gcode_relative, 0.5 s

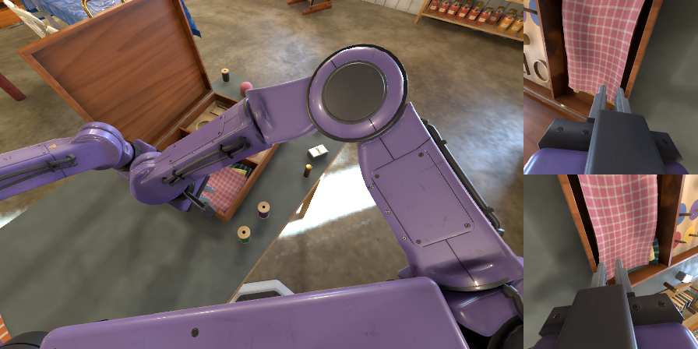R 405 107 63, 30 -23 -93, 75 -55 38, 18. L 494 229 62, 30 -23 -93, -75 55 -38, 18. Base. Camera 120 -8 583, 53 -6 -84, -12 -99 0

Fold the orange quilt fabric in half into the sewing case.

T1 G91 G1 X-16.6 Y10.8 Z51.0 A5.5 B7.5 C0.4 S18.3
T2 G91 G1 X-17.7 Y10.2 Z50.7 A5.7 B7.1 C0.5 S18.3
